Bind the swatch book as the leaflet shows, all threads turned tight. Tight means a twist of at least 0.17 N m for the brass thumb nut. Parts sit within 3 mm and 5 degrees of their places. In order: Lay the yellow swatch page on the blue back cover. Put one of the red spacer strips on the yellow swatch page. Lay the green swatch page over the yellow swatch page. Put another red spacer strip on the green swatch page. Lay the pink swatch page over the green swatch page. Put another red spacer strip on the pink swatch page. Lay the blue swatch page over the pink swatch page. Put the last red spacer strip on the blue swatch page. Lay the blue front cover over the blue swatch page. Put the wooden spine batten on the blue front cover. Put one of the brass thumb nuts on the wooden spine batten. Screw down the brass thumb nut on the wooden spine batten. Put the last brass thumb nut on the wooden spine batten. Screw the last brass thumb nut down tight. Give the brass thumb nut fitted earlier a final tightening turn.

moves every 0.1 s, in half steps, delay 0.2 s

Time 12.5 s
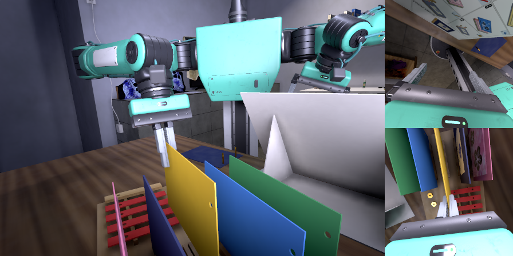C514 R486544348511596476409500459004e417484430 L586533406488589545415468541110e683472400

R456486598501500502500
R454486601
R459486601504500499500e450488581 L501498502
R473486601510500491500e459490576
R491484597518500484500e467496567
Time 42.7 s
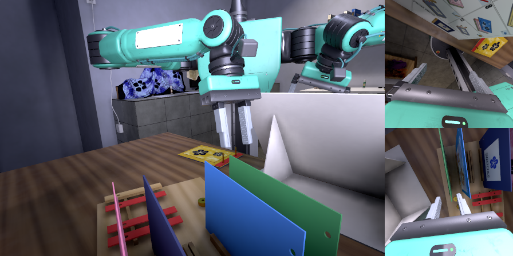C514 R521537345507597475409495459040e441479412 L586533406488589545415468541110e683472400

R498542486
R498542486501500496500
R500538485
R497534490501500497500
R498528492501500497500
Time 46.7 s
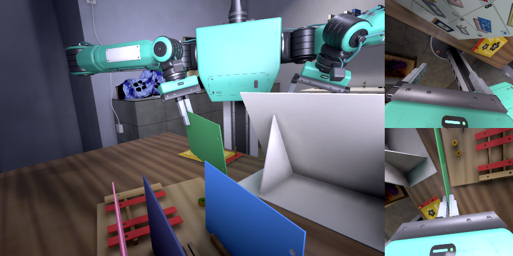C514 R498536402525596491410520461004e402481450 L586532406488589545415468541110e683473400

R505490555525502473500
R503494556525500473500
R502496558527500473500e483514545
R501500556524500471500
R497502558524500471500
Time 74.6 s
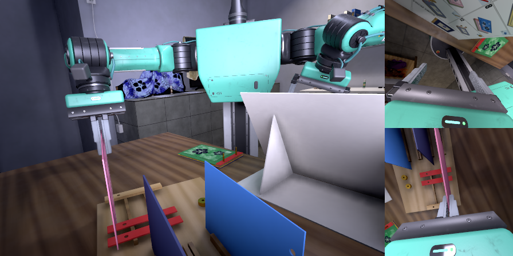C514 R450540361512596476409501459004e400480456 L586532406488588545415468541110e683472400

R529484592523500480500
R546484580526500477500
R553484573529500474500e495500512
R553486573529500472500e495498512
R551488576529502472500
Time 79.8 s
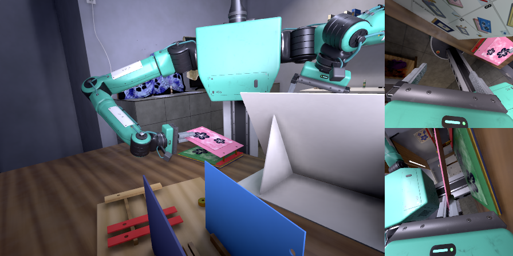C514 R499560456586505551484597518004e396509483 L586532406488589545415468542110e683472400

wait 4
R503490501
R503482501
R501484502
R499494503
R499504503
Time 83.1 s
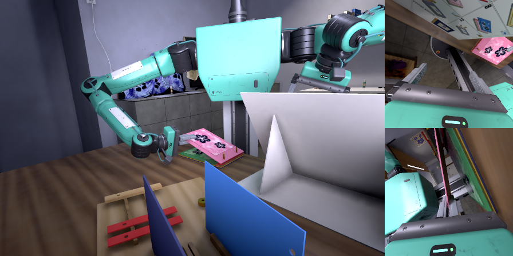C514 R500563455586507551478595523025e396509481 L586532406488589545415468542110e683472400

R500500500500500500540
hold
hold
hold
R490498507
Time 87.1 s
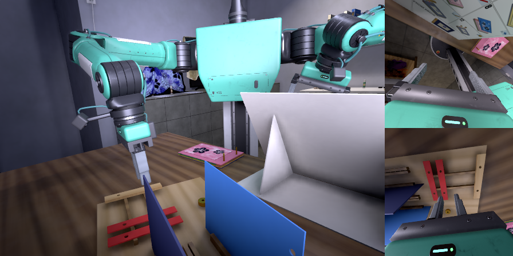C514 R471560352505600500455502590027e421474427 L586533406488589545415468542110e683472400

R496538495
R498522501
R501510502500500500500
hold
hold
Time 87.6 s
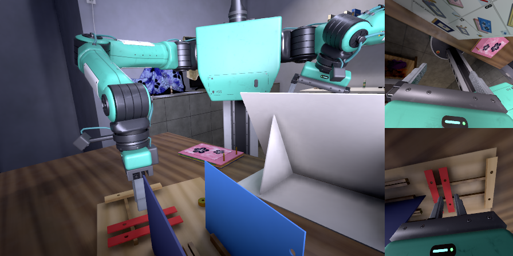C514 R470568349500600500459500591027e425478423 L586533406488589545415468542110e683471400

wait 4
R499496503
hold
R499498503
hold
hold
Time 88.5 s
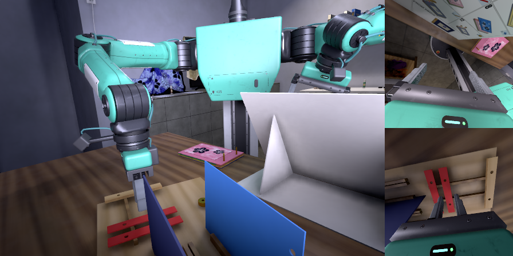C514 R470568349500600500459500591027e425478423 L586533406488589545415468542110e683471400

R500512500
R502528499
R502532499
R500528500
R500522500
R501520502
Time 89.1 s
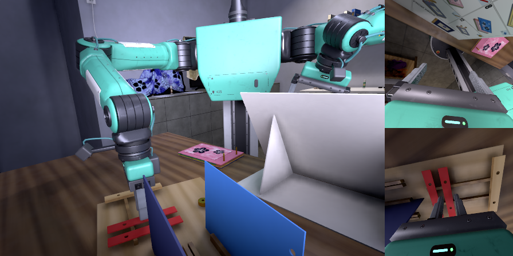C514 R470574348500600500459500591027e427482422 L586533406488589545415468541110e683471400

hold
hold
R498498501
R499498503501500502473
hold
R501498502
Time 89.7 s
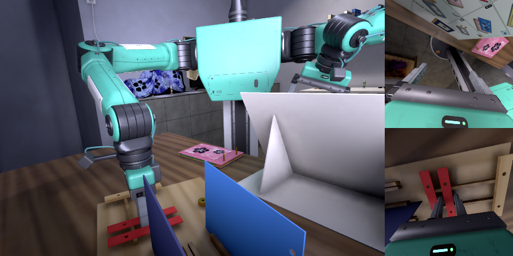C514 R470577348500600500459500591027e427484421 L586533406488589545415468542110e683471400

hold
R501486502
R499462503
R499438503
R499420503
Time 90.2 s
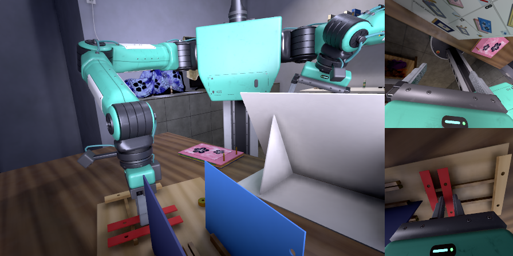C514 R471576348499600500459499591021e427483421 L586533406488589545415468541110e683471400

R504416511499498498500
R510418526499496496500
R520442548498492492500e470468531
R532474574496490489500e463482537
R541500590494488487500
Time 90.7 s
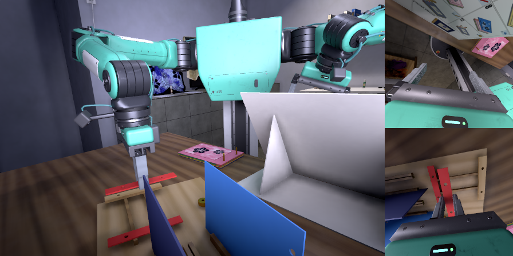C514 R473555353502600499456502590021e421471427 L586533406488588545415468541110e683472400

R545508595493486485500
R547512596496486487500
R551512595496486489500
R554512590495486491500e480506523
R556514589495488491500e490506514
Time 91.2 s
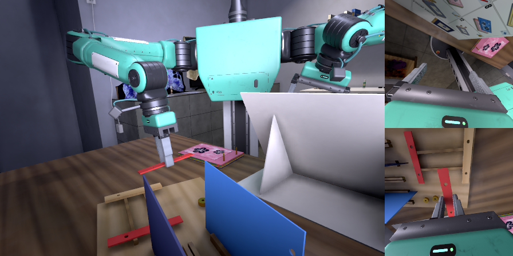C514 R485556378514599495446512583021e411472438 L586532406488589545415468541110e683472400

R561512588496488495500
R565512584499488498500
R569510579500488500500
R574510573499490503500e535510457
R577508572500492506500e553506441
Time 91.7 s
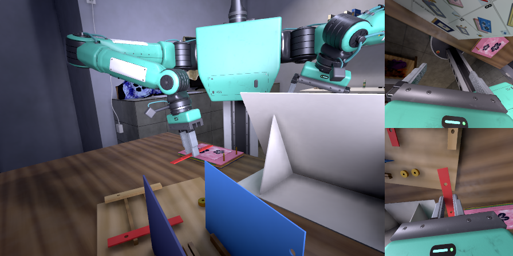C514 R502560400518598494438516577021e411475437 L586532406488589545415468542110e683472400

R581508569503492510500e569504428
R585506563504492511500
R588506560504492513500
R585506555504494513500
R583504549505494515500
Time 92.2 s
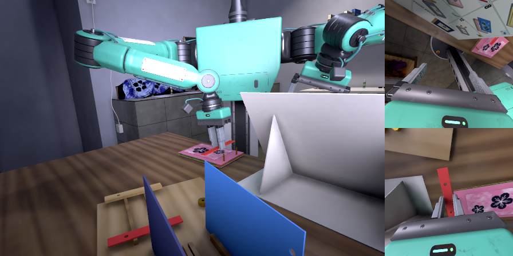C514 R522562416511599496432510572021e426476422 L586532406488589545415468542110e683472400

R568510541504494513500e606512445
R545518528502496508500e574510468
R521520514e536512487
R507514508501500502500e513512494
R501506504
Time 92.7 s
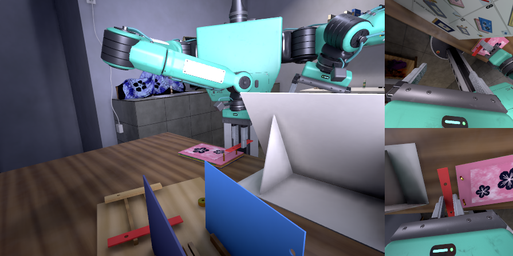C514 R539565426500600500428500569021e453479406 L587533406488588545415468541110e683472400

R501502504500500500500
R501500502
hold
hold
hold
R486502515
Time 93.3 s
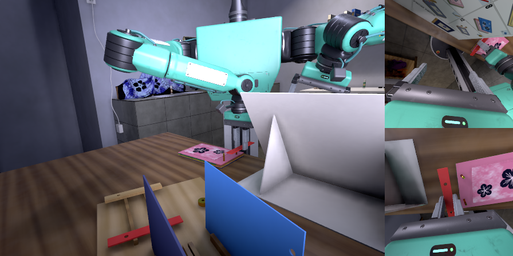C514 R540567426499600500428499569021e455481405 L586533406488589545415468541110e683471400

R472506526
R464506532
R464506530
R474510525
R486512515
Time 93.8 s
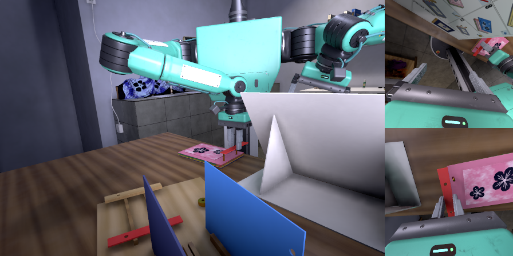C514 R534568431500600500428500569021e451482407 L586533406488589545415468541110e683471400

R492512509
R497512503
R499510503
R499508503
hold
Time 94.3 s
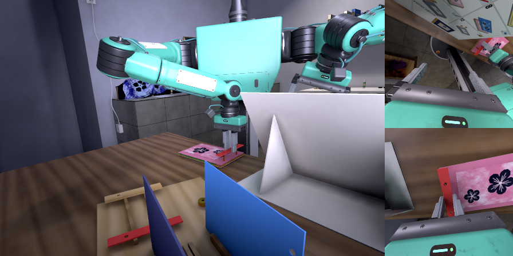C514 R531572434499600500428499569021e449485408 L587533406488589545415468541110e683471400

R500502500e504496499
hold
R499500503
hold
hold
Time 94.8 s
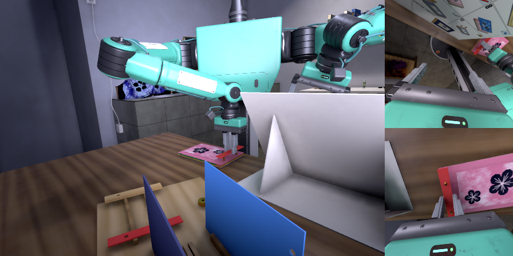C514 R532573434499600500428499569021e449485408 L587533406488589545415468542110e683472400

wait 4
R498500501500502500500
R498504501
R499508503
R499510503
R499510503
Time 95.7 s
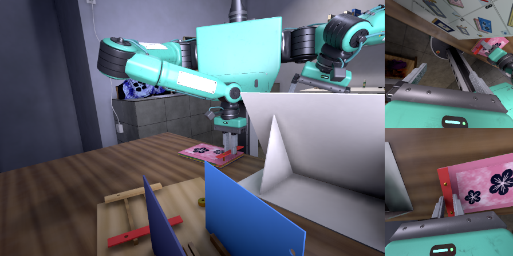C514 R531573433499600500428499570021e449486408 L586533406488589545415468542110e683472400

hold
hold
hold
R499506503
R499514503500500500511
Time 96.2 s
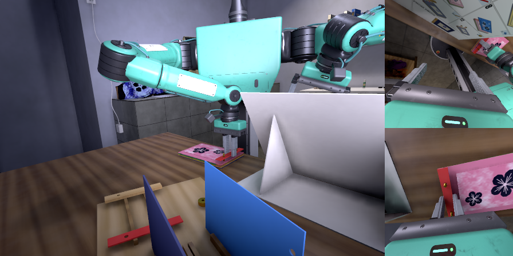C514 R531575434499600500428499570021e449487408 L586533406488589545415468542110e683472400

R501512502
hold
hold
R498494501
R496474501
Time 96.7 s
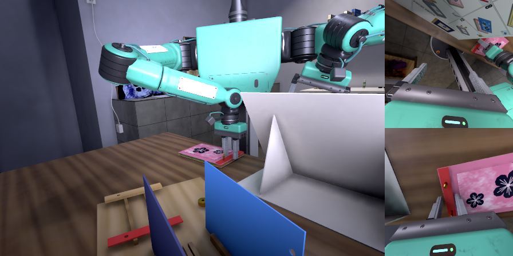C514 R531577434499600501428499570032e449489408 L586533406488589545415468542110e683472400

R496448501500500500508e494458500
R489424493501500497500e479436507
R479416481503500497500
R460426460509502495500
R444442442514502491500
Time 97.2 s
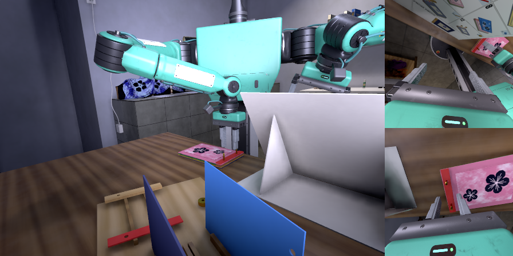C514 R529563431501600502428499570040e444477410 L587533406488588545415468541110e683472400

R436452432515502489500
R438456430513500489500
R441456426512498490500e443480552
R444454423508494491500
R449456420504490492500
